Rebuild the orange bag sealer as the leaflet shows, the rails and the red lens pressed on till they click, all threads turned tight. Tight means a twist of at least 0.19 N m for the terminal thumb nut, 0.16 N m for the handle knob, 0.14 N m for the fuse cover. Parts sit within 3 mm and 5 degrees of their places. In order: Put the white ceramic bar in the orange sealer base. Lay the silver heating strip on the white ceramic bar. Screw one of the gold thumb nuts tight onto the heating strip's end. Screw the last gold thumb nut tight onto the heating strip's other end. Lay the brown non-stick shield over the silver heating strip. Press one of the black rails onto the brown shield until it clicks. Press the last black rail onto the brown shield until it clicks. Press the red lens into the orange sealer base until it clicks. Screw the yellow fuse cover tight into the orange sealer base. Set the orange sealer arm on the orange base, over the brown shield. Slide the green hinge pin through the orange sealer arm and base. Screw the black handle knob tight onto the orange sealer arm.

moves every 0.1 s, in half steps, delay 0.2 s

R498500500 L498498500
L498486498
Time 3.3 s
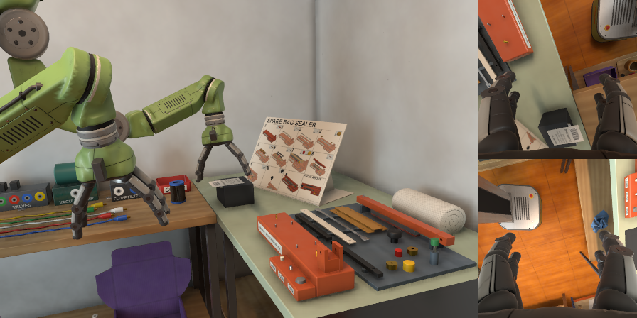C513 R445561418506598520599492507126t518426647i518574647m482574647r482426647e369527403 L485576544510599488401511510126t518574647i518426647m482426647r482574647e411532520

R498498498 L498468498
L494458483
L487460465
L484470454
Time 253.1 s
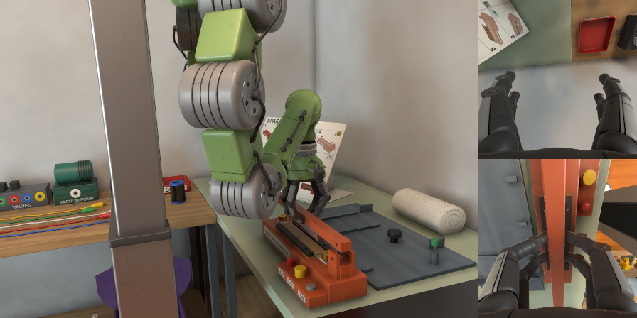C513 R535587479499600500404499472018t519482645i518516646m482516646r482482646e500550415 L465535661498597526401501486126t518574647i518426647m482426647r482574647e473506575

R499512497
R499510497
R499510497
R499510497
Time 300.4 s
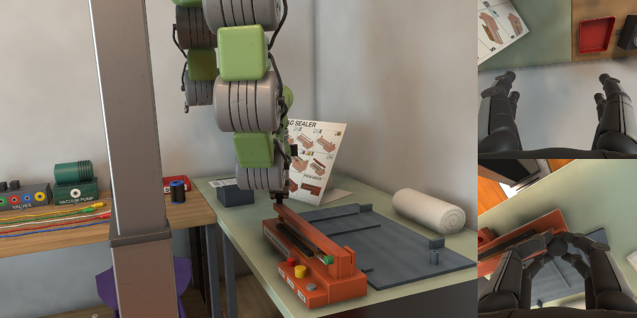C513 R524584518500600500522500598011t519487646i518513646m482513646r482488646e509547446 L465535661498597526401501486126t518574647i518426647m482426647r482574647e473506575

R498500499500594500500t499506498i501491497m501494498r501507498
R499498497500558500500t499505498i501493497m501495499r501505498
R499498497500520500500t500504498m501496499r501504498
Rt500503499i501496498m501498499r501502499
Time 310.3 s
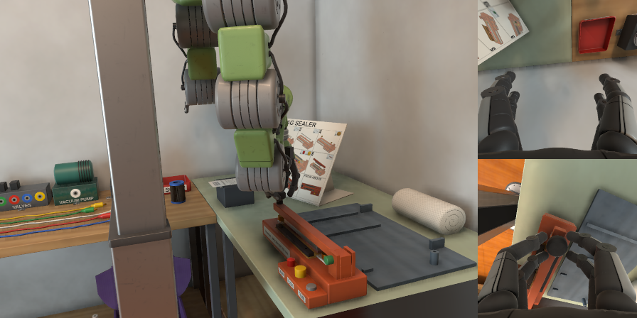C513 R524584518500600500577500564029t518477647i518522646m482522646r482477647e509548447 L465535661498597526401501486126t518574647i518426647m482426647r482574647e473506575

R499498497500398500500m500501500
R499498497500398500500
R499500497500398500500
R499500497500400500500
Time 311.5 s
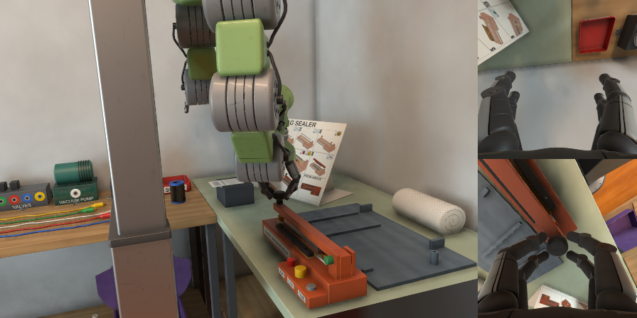C513 R524584518500600500402500522029t518477647i518522646m482523647r482477646e509543445 L465535661498597526401501486126t518574647i518426647m482426647r482574647e473506575

R499500497500400500500
R499498497500398500500
R499498497500398500500
R499498497502400501500
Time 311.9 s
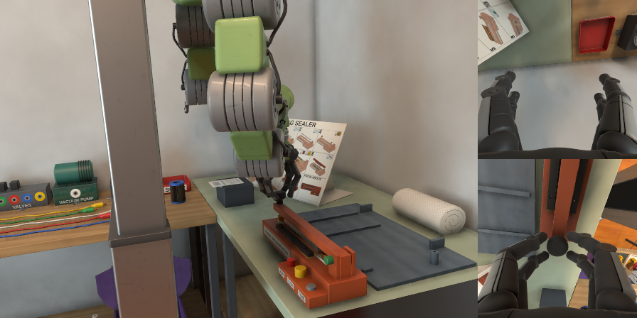C513 R524584518500600500415500447029t518477647i518522646m482523647r482477646e508540445 L465535661498597526401501486126t518574647i518426647m482426647r482574647e473506575

R499500497502400501500
R501500498501398498500
R499498497500398500500
R499498497500400500500
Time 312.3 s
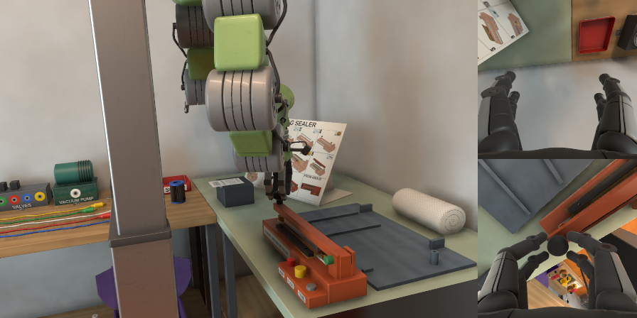C513 R524584518500600500476500403029t518477647i518522646m482523647r482477646e508537444 L465535661498597526401501486126t518574647i518426647m482426647r482574647e473506575

R499498497502406501500
R499498497500442500500
R499500497500480500500
R499500497
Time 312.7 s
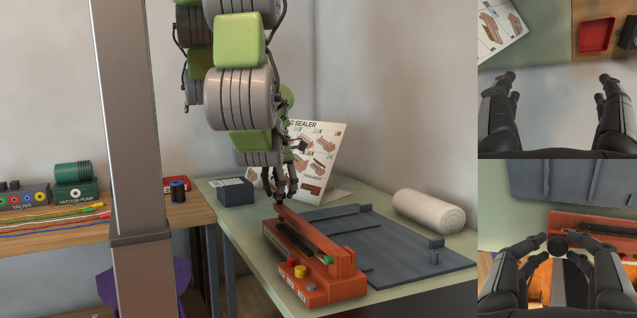C513 R524584518500600500549500413029t518477647i518522646m482523647r482477646e508534443 L465535661498597526401501486126t518574647i518426647m482426647r482574647e473506575

hold
Rt500503500i500498500m500497500r500502500
Rt500505500i500496500m500495500r500505500
Rt500505500i500495500m500495500
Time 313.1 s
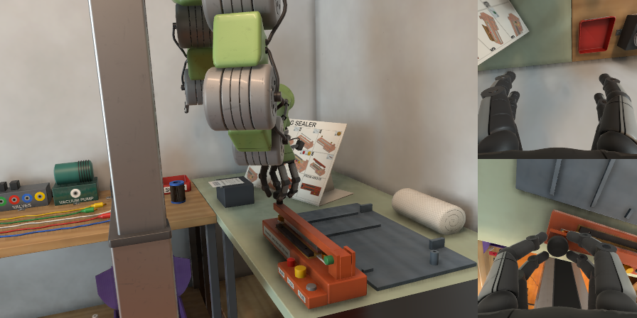C513 R524584518500600500557500418029t518477647i518522646m482523647r482477646e508534443 L465535661498597526401501486126t518574647i518426647m482426647r482574647e473506575

Rt500505500i500495500m500495500r500505500
Rt500504500i500495500m500495500r500505500
Rt500502499i500497499m500497499r500503499
Rt500505498i500493497m500492497r500507497
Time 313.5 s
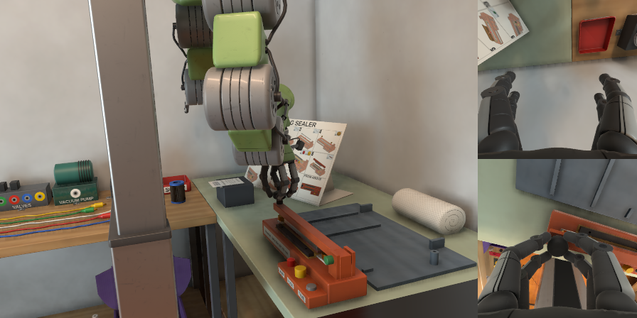C513 R524584518500600500556500417019t518483647i518518646m482518647r482482646e508534443 L465535661498597526401501486126t518574647i518426647m482426647r482574647e473506575

Rt500507497i500490496m500488495r500510496
R499498497500506500500
R499498497500542500500r500509497
R498498499501582498500m500491497
R498498499501598498500
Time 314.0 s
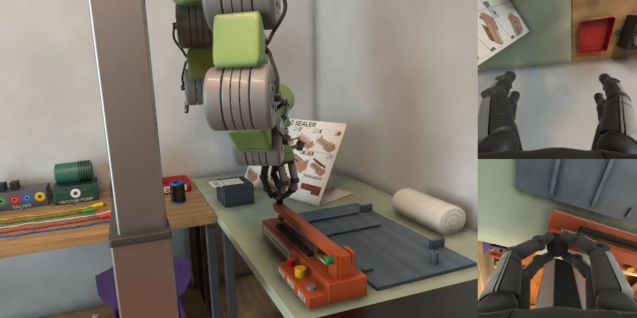C513 R524584518500600500555500416010t518487645i518513645m482514645r482487645e508534443 L465535661498597526401501486126t518574647i518426647m482426647r482574647e473506575

R499498497500600500500t500506498i500491497m500490497r500509497
R499498497500602500500t500508497i500489496m500488495r500511496
R499498497500602500500t500509496i500488495m500487494r500513494
R499498497500602500500
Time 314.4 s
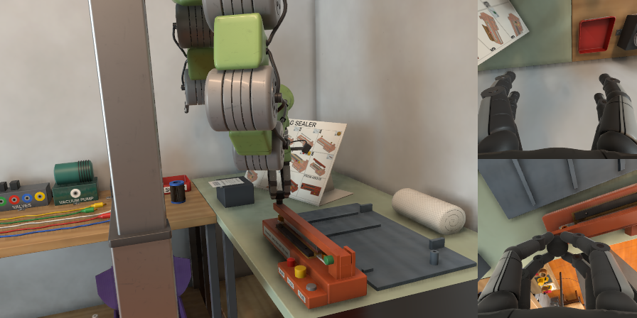C513 R524584518500600500490500400009t518487645i518512645m482513646r482487645e508537444 L465535661498597526401501486126t518574647i518426647m482426647r482574647e473506575

R501498498500602500500t500508497m500487495r500513495
R499498497500602500500
R499498497501602498500
R499498497501602498500
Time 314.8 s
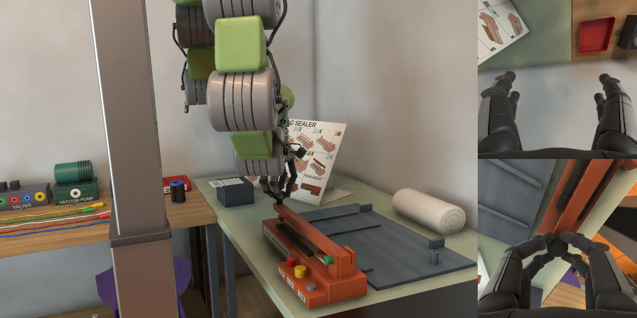C513 R524584518500600500423500436008t519488645i518512645m482513645r482488645e508540444 L465535661498597526401501486126t518574647i518426647m482426647r482574647e473506575

R499498497500602500500
R499498497500600500500
R499498497500602500500
R498498499500602500500
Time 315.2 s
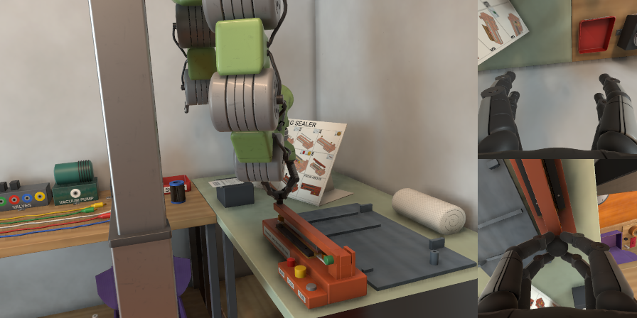C513 R524584518500600500400500508007t519489645i518512645m482513645r482487645e508543445 L465535661498597526401501486126t518574647i518426647m482426647r482574647e473506575

R499498497500600500500
R499498497502600501500
R499498497502602501500
R499498497500602500500
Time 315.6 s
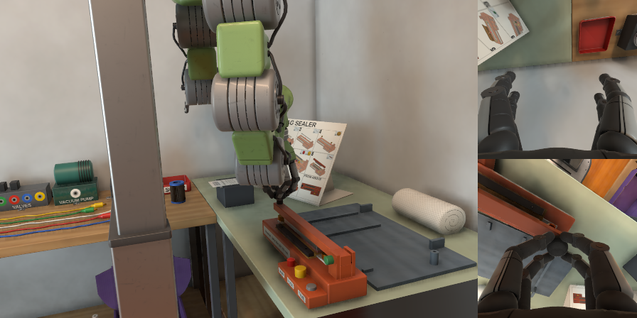C513 R524584518500600500435500576007t519489645i518512645m482513645r482487645e509545446 L465535661498597526401501486126t518574647i518426647m482426647r482574647e473506575

R499498497500602500500
R499498497500602500500
R499498497500602500500
R499498497500600500500t499506497i501489496m501488495r501512495e501500504
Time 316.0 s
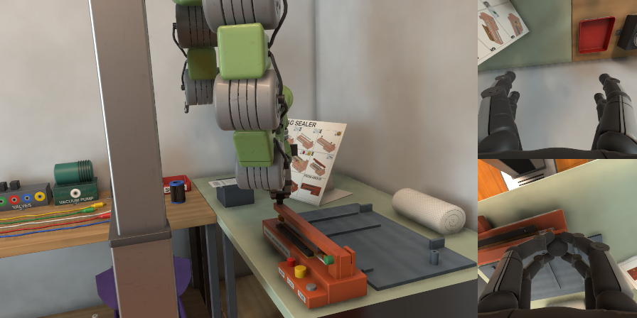C513 R524584518500600500506500600007t519489645i518512645m482513646r482488645e509547446 L465535661498597526401501486126t518574647i518426647m482426647r482574647e473506575

R499498497500594500500
R499498497502558501500
R499498497502520501500
Rt499504498i501494497m501492497r501508497
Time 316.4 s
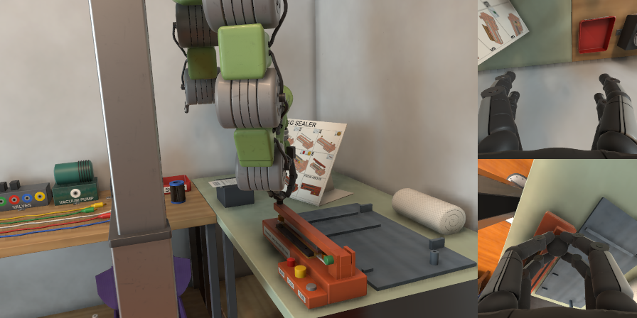C513 R524585518500600499573500568007t519488645i518512645m482513646r482488645e509548447 L465535661498597526401501486126t518574647i518426647m482426647r482574647e473505575

Ri501494497m501492497r501508497
Rt500503499i501495498m501494498r501506498
Rt500501499i500498499m500498499r500502499
Rt501500500i500500501m500501500r500500499
Rt500499500i500501500r500499500
Rt500498500i500502500m500501500r500499500
Rt499497500i500502500m500502500r500498500
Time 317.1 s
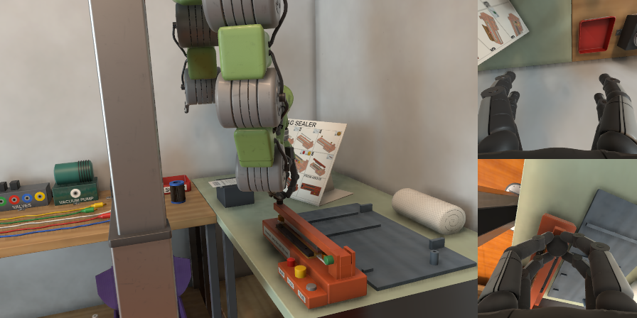C513 R524584518500600500579500562010t519487645i518513646m482514646r482486645e509548447 L465535661498597526401501486126t518574647i518426647m482426647r482574647e473506575

Rt499494500i500507500m500506500r500494500
Rt500493501i500509501m500508501r500492501
Rt500495501i500509501r500493501
Rt500497501i500504501r500496501
R499498497500494500500i500501500m500501500r500499500
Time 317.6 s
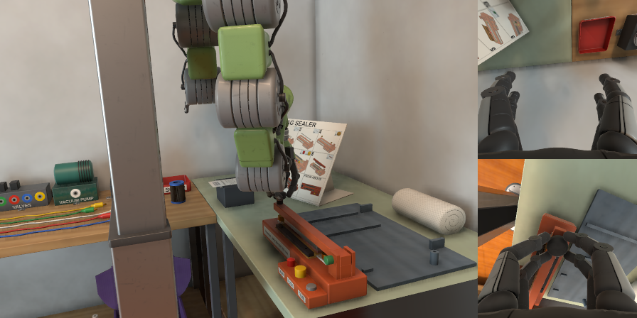C513 R524584518500600500579500562022t518481646i518519646m482519646r482481646e509548447 L465535661498597526401501486126t518574647i518426647m482426647r482574647e473506575

R499498497500456500500
R499498497500416500500
R499500497500400500500
R499500497501398498500
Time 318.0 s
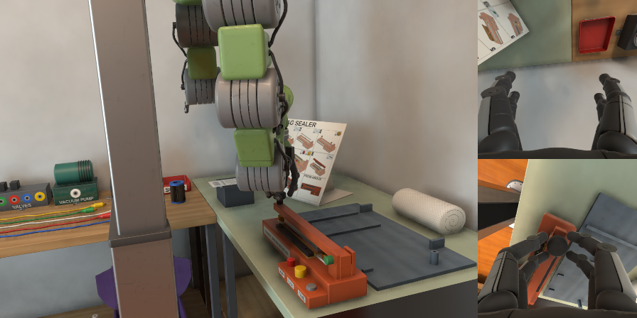C513 R524584518500600500569500572029t518478647i518523646m482522647r482478646e509548447 L465535661498597526401501486126t518574647i518426647m482426647r482574647e473506575

R499498497501396498500
R499498497500396500500
R499498497500398500500
R499500497500398500500
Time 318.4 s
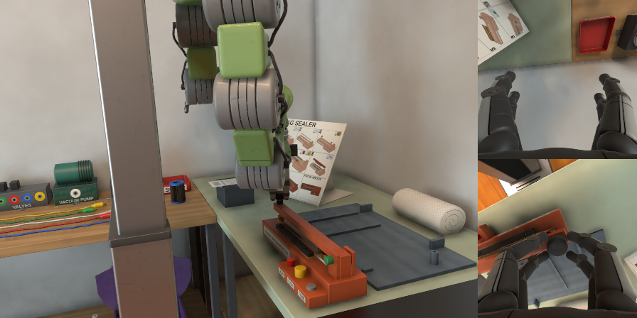C513 R524584518500600500508500600029t518478647i518523646m482522647r482478646e509546446 L465535661498597526401501486126t518574647i518426647m482426647r482574647e473506575

R499500497500396500500
R499498497500396500500
R499498497500398500500
R499498497500398500500
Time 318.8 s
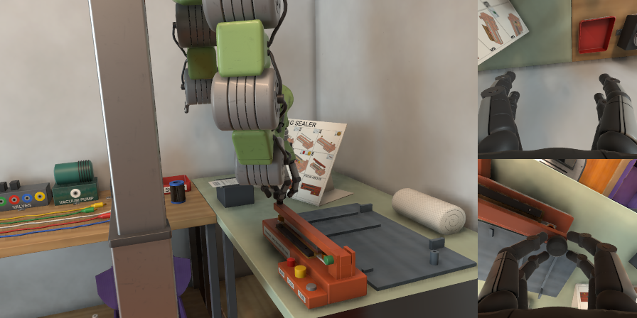C513 R524584518500600500428500569029t518478647i518523646m482522647r482478646e509544446 L465535661498597526401501486126t518574647i518426647m482426647r482574647e473506575

R499500497500396500500
R501500498500396500500
R499500497500396500500
R499498497502396501500
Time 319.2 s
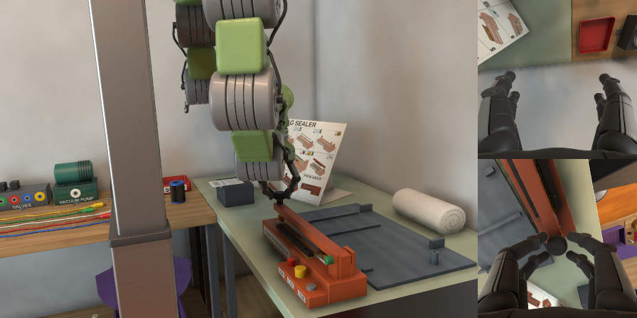C513 R524584518500600500400500497029t518478647i518523646m482522647r482478646e509542445 L465535661498597526401501486126t518574647i518426647m482426647r482574647e473506575

R499498497502398501500
R499498497501398498500
R499498497501396498500
R499498497500396500500
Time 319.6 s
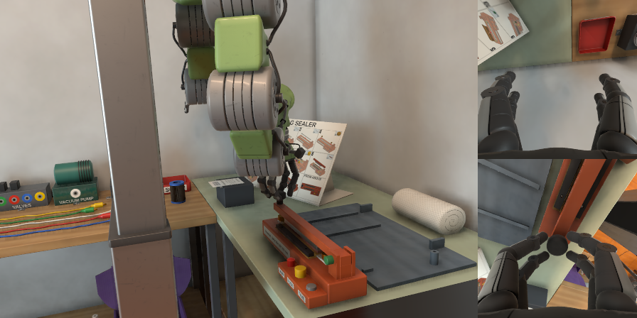C513 R524584518499600500431500427029t518478647i518523646m482522647r482478646e508539444 L465535661498597526401501486126t518574647i518426647m482426647r482574647e473506575

R499500497500398500500
R499500497500398500500
R499500497500396500500
R499498497502404501500
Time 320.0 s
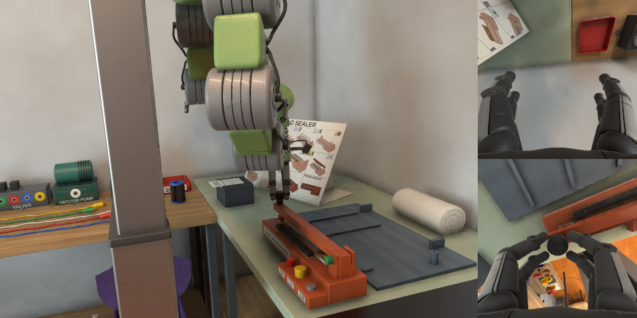C513 R524584518500600500504500400029t518478647i518523646m482522647r482478646e508536444 L465535661498597526401501486126t518574647i518426647m482426647r482574647e473506575

R499498497500440500500
Re498482499
hold
hold
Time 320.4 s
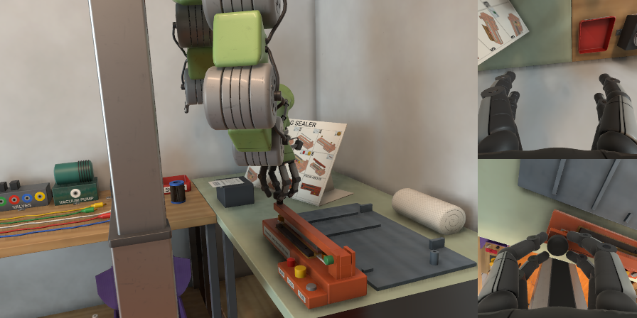C513 R524584518500600500564500423029t518478647i518523646m482522647r482478646e508534443 L465535661498597526401501486126t518574647i518426647m482426647r482574647e473506575

Rt500503500i500498500m500497500r500502500
Rt500505500i500495500m500495500r500504500
Rt500505500m500495500
Rt500505500i500495500m500495500r500504500
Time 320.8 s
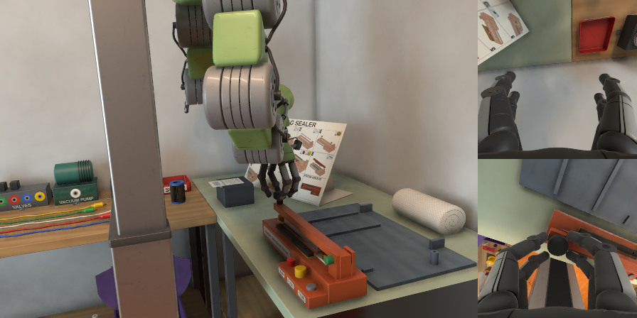C513 R524584518500600500564500423026t518480647i518522646m482521647r482479646e508533443 L465535661498597526401501486126t518574647i518426647m482426647r482574647e473506575

Ri500495500m500495500r500504500
Rm500497500r500504500
Rt500503499i500496499m500495499r500504499
R499500497t500507497i500490496m500489496r500509497
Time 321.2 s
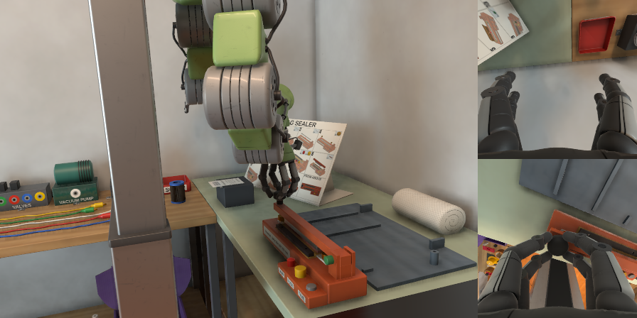C513 R524584518500600500564500423015t518485647i518516647m482516647r482484646e508533443 L465535661498597526401501486126t518574647i518426647m482426647r482574647e473506575

Rt500511495i500485493m500484493r500514494
hold
R499498497502506501500i500488495r500511495
R499498497502542501500t500508497
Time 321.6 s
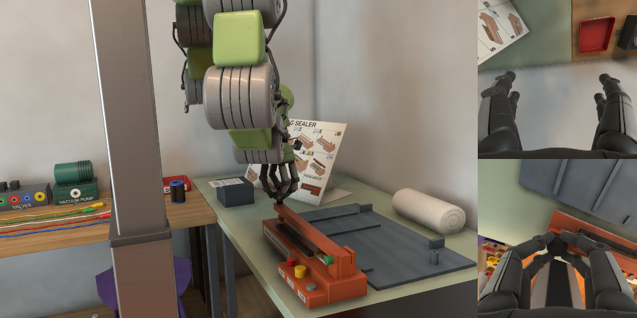C513 R524584518500600499564500423009t519488645i518512645m482513646r482488645e508533443 L465535661498597526401501486126t518574647i518426647m482426647r482574647e473506575

R499498497500580500500
R499498497500598500500
R499498497500602500500
R499498497500600500500
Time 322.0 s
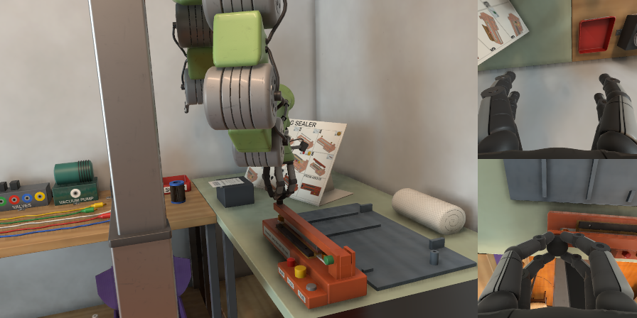C513 R524584518500600500528500404008t519488645i518512645m482512646r482488645e508535443 L465535661498597526401501486126t518574647i518426647m482426647r482574647e473506575

R499498497500600500500
R498498499500600500500
R499498497500600500500
R499498497500600500500
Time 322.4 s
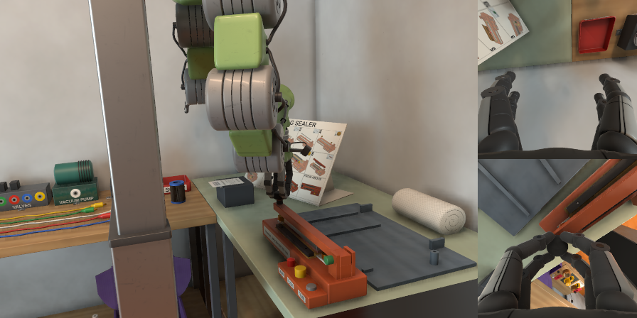C513 R524584518500600500462500407008t519488645i518512645m482512646r482488645e508538444 L465535661498597526401501486126t518574647i518426647m482426647r482574647e473506575

R499498497500602500500
R499498497500602500500
R499498497500600500500
R499498497500600500500
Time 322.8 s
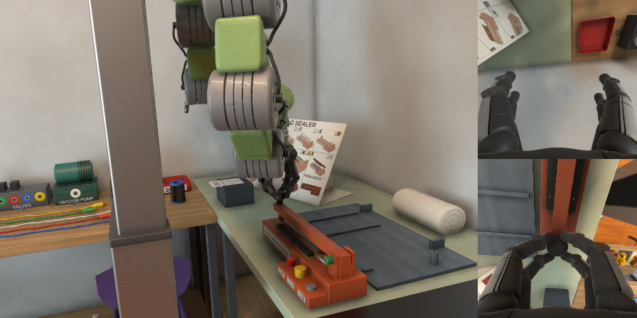C513 R524585518500600500405500469008t519488645i518512645m482512646r482488645e508541444 L465535661498597526401501486126t518574647i518426647m482426647r482574647e473506575

R499498497500600500500
R499496497500600500500
R499496497500602500500
R498498499500602500500
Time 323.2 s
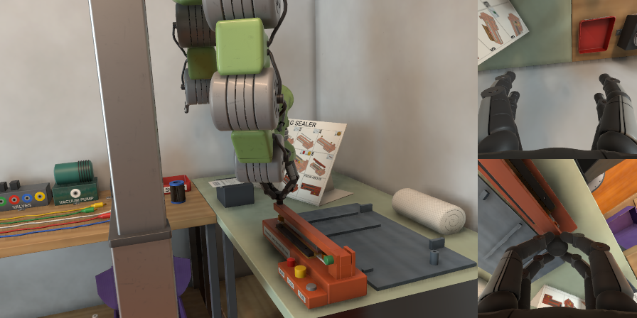C513 R524584518500600500410500543008t519488645i518512645m482512645r482488645e509543445 L465535661498597526401501486126t518574647i518426647m482426647r482574647e473506575

R499498497500600500500
R499498497502600501500
R499498497502594501500
R499498497500558500500
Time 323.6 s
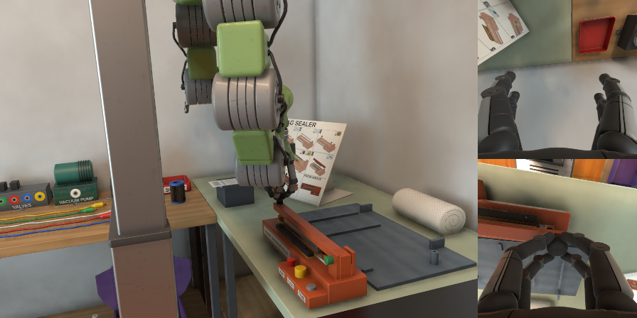C513 R524584518500600500457501590008t519488645i518512645m482512645r482488645e509545446 L465535661498597526401501486126t518574647i518426647m482426647r482574647e473506575

R499496497500520500500
hold
R499498497
R499498497500504500500t499510495i501486494m501485493r501514493
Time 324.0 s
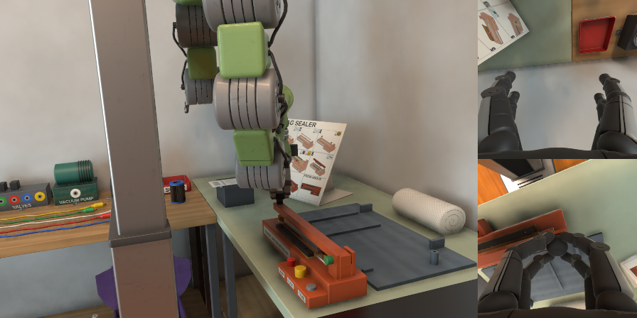C513 R524584518500600500501500600008t519488645i518512645m482512645r482488645e509547446 L465535661498597526401501486126t518574647i518426647m482426647r482574647e473506575

R499498497500528500500t499514493i501481491m501479489r501520490
R499498497500552500500i501480491m501479489r501520490
R499496497500562500500i501480491r501520490
R499496497500562500500i501481491m501479490r501520490
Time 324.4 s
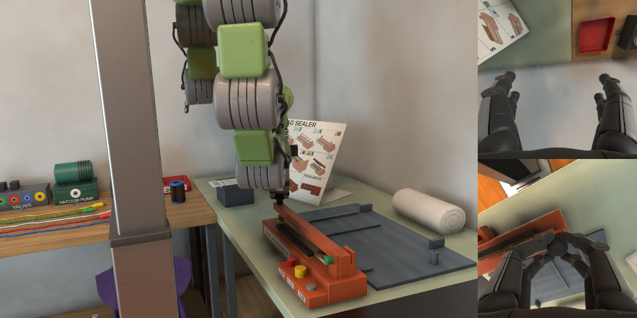C513 R524585518500600500510500600007t519489645i518512645m482512645r482488645e509547446 L465535661498597526401501486126t518574647i518426647m482426647r482574647e473506575

R499498497500538500500i501481491m501479490r501520490
Ri501481491m501479490r501521490
R499498497501502498500
hold
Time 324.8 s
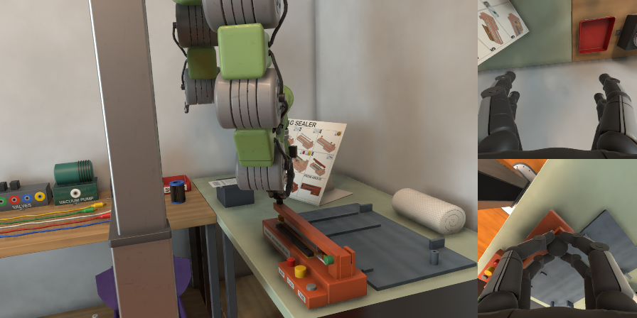C513 R524584518499600500548501588007t519489645i518511645m482511645r482488645e509548447 L465535661498597526401501486126t518574647i518426647m482426647r482574647e473506575

hold
R499498497500538500500
R499498497500570500500
R499498497500552500500
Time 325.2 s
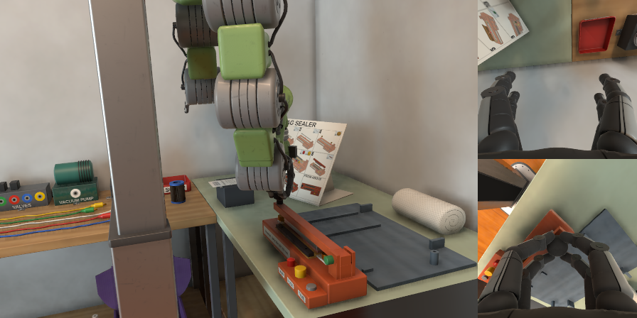C513 R524585518500600500552500585007t519489645i518511645m482512645r482488645e509548447 L465535661498597526401501486126t518574647i518426647m482426647r482574647e473506575

hold
hold
hold
Rt500507497i501490496m501489495r501511495
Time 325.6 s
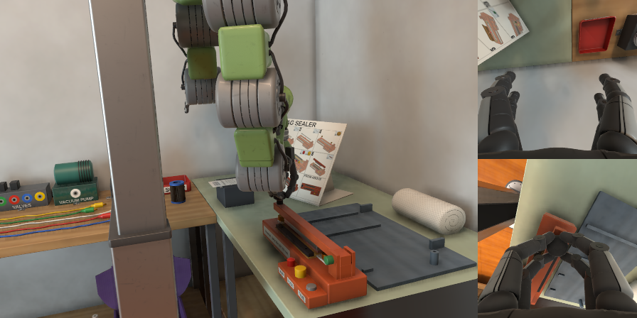C513 R524585518500600500575500566007t519489645i518511645m482511645r482488645e509548447 L465535661498597526401501486126t518574647i518426647m482426647r482574647e473506575

Rt500499500i500499500m500499500r500501500
Ri500501500m500501500r500499500
Rt500499500i500501500m500501500r500499500
Rt500499500i500502500m500502500r500498500
Rt500498500i500502500m500502500r500498500
R499498497t499492500i500508500m500508500r500492500
Rt499490501i500510501m500509501r500491501
Rt500494501i500507501r500494501
Ri500503501m500503501
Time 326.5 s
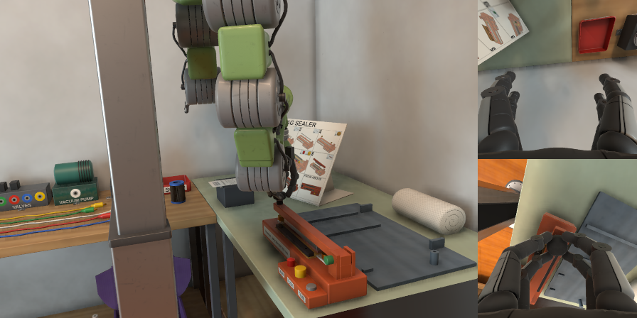C513 R524584518500600500575500566017t519484645i518516646m482516646r482483645e509548447 L465535661498597526401501486126t518574647i518426647m482426647r482574647e473506575

R499498497500480500500
R499498497500440500500
R499500497500412500500
R499498497502406501500
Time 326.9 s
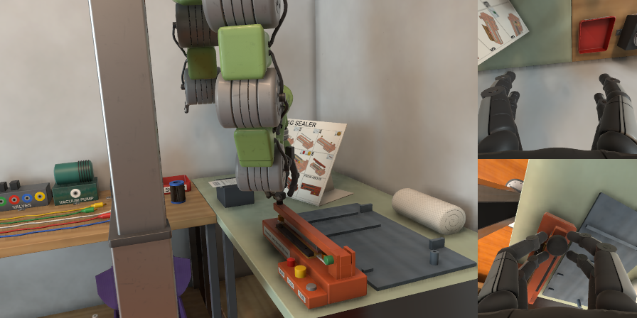C513 R524584518500600500574500567030t519477646i518523647m482523647r482477646e509548447 L465535661498597526401501486126t518574647i518426647m482426647r482574647e473506575

R499498497500404500500
R499498497500404500500
R499500497500404500500
R499500497500404500500
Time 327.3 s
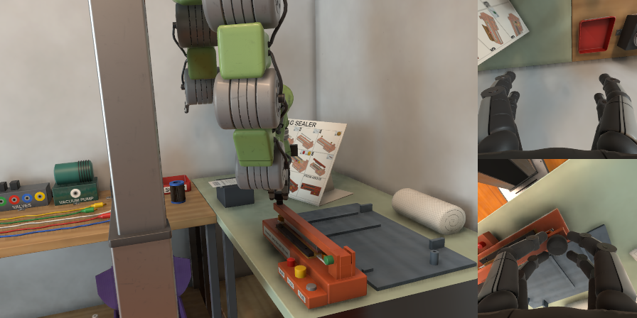C513 R524584518500600500510500600030t519477646i518523647m482523647r482477646e509547446 L465535661498597526401501486126t518574647i518426647m482426647r482574647e473506575

R499498497500404500500
R499498497500404500500
R499500497500404500500
R499500497500406500500
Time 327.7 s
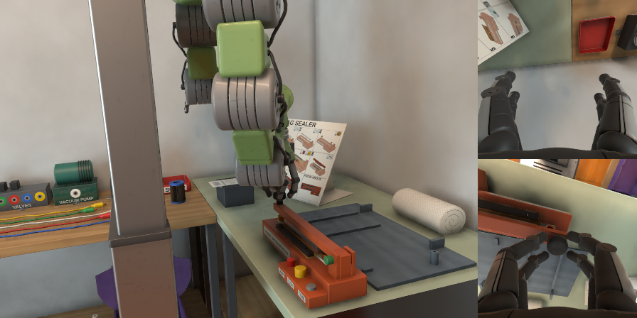C513 R524584518500600500448500585030t519477646i518523647m482523647r482477646e509545446 L465535661498597526401501486126t518574647i518426647m482426647r482574647e473506575

R498498499502428501500
R499498497500464500500
Re499488497
hold
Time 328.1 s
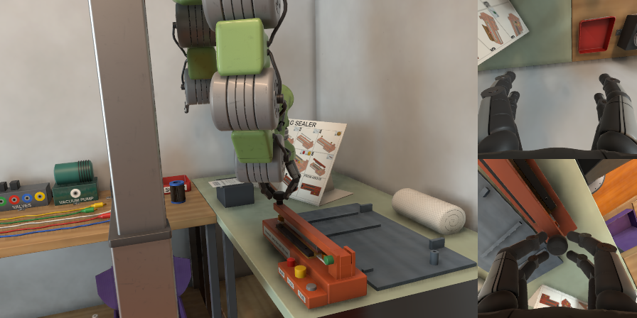C513 R524584518500600500404500527030t519477646i518523647m482523647r482477646e509543445 L465535661498597526401501486126t518574647i518426647m482426647r482574647e473506575

hold
hold
Rt500505500i500495500m500494500r500505500
Rt500509500r500510500
Rt500504500i500494500m500494500r500505500
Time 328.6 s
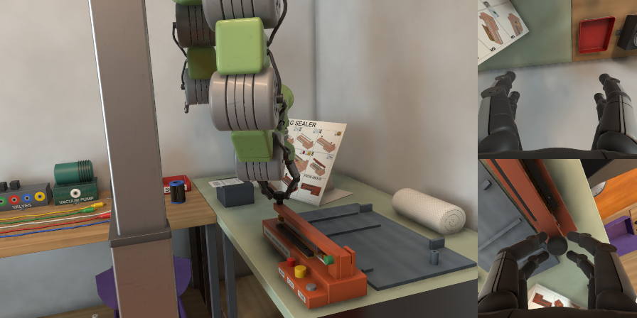C513 R524584518500600499403500522030t519477646i518523647m482523647r482477646e509542445 L465535661498597526401501486126t518574647i518426647m482426647r482574647e473506575

Rt500505500i500494500m500494500r500505500
Rt499500500i500499499m500498499r500501500
Rt500506498i500493497m500492497r500508497
Rt500510496i500486494m500485494r500516494
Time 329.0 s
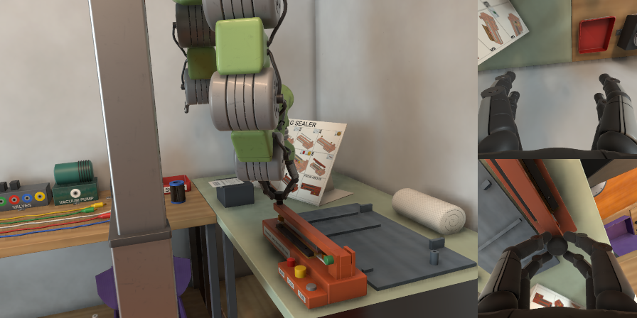C513 R524584518500600499403500523018t519484646i518517647m482517647r482484647e509542445 L465535661498597526401501486126t518574647i518426647m482426647r482574647e473506575

Rt500512495i500483493m500483492r500518492
R499498497502516501500m500484493
R499498497502546501500
R499498497500566500500
